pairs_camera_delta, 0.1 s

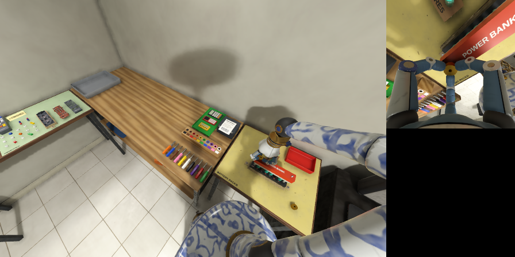R 345 155 666, 0 63 77, -33 73 -60, 20, tips 0 -19 132, 16 8 133, -15 8 132. Base. Camera 1504, 0 -63 -77

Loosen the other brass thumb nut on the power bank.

position x=+0 y=-1 z=+1 rotation rx=+0.0 ry=+0.7 rz=+0.9 grip=+1 thumb thumb_x=+0 thumb_y=-1 thumb_z=+0 index index_x=+1 index_y=+1 index_z=+0 middle middle_x=-1 middle_y=+1 middle_z=+0 | base forward=+0 left=+0 turn_left=+0.0
